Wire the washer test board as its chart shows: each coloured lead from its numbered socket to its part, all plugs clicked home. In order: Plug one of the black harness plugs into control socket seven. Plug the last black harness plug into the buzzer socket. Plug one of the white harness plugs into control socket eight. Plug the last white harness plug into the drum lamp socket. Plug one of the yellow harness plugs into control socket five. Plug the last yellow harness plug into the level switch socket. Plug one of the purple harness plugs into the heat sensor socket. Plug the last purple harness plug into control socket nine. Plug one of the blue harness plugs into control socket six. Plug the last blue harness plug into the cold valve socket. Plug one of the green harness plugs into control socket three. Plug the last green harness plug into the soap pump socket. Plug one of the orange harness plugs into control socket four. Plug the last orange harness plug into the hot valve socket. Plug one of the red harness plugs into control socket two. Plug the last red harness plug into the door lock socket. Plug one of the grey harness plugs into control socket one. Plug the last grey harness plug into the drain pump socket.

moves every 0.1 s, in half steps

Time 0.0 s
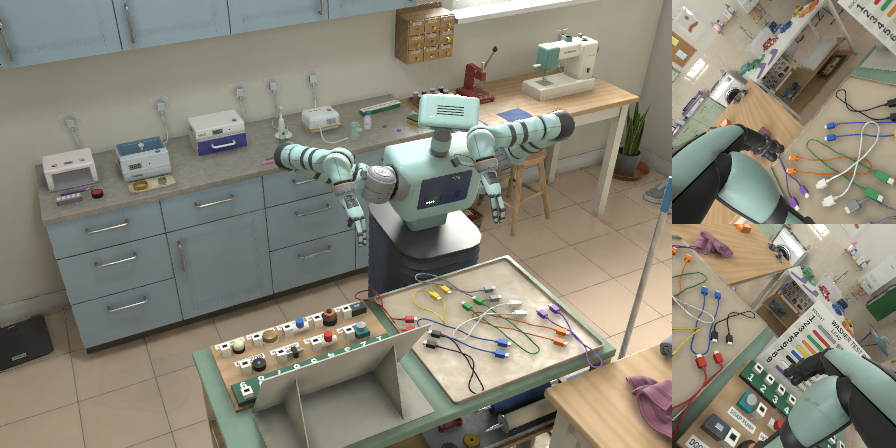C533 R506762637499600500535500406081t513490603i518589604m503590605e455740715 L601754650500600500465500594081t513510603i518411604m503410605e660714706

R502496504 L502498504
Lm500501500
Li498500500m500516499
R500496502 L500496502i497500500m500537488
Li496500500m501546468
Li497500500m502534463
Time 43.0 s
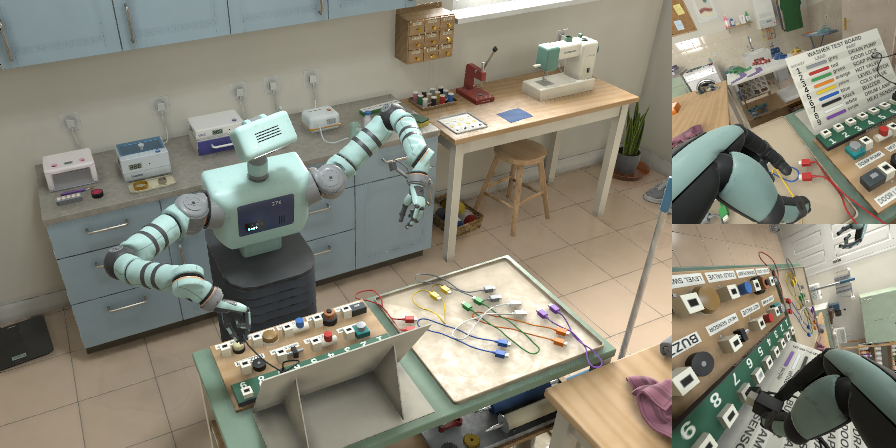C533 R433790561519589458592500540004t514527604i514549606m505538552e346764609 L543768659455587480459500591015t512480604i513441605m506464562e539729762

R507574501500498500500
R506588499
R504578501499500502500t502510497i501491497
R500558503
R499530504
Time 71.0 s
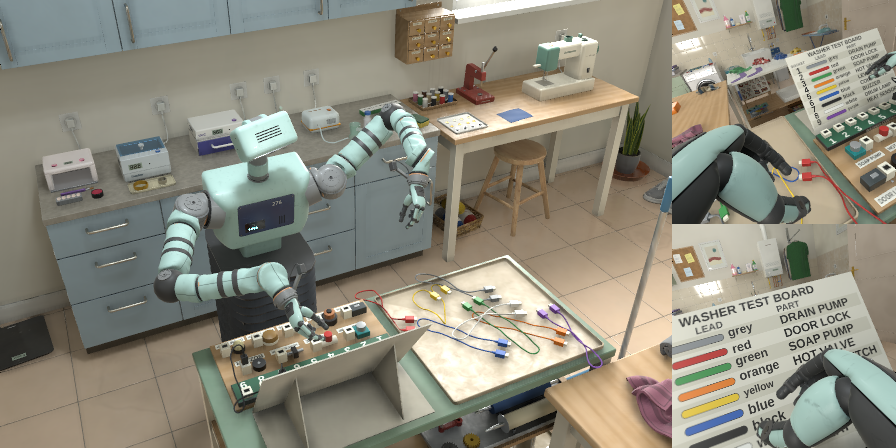C533 R484786562583553485482500402016t513519604i513559605m505537562e379778603 L543768659455587480459500591015t512480604i513441605m506464562e539729762

hold
B500502501
B500509503
B500519507
B500528511
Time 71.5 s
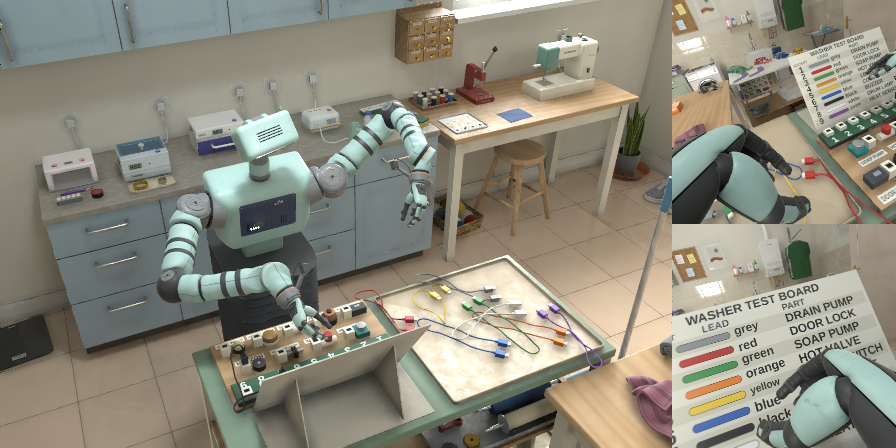C533 R488786563584553486483500401016t513519604i513559605m505537562e384778604 L545768661455587480458500591015t512480604i513441605m506464562e542729765

B500537515
B499546518
B499553521
B499558523
B499563524
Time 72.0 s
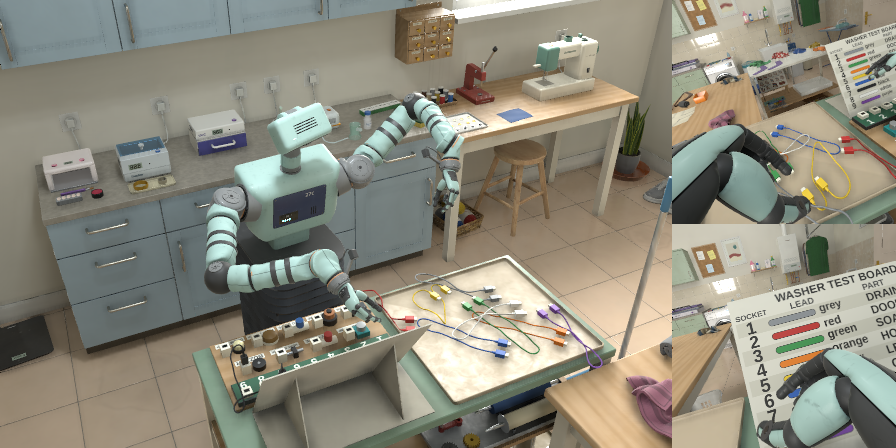C533 R519786578584553491490500401016t513519604i513559605m505537562e416778613 L571768679456587477452500588015t512480604i513441605m506464562e562729785

B499566526
B498567527
B498567526
B499565525
R494496500 B499563525
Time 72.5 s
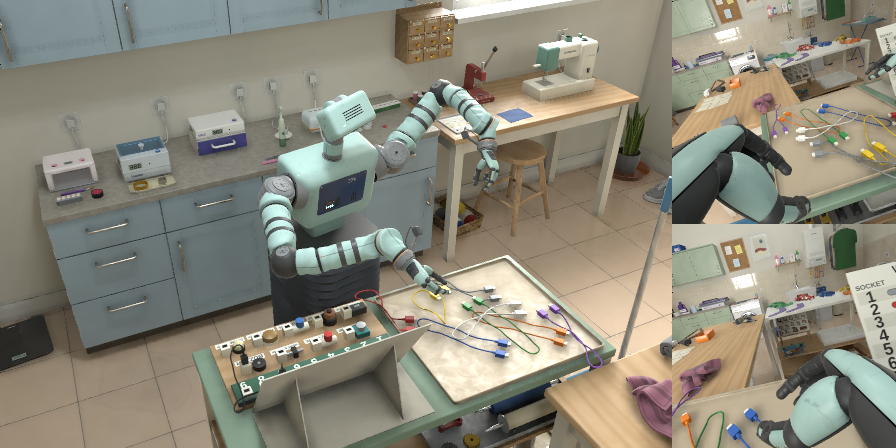C533 R570786608585553500500500400016t513519604i513559605m505537562e460778629 L611768714459587472443500582015t512480604i513441605m506464562e588729815

B499558523
B499552520
B499545518
B499536515
B500527511
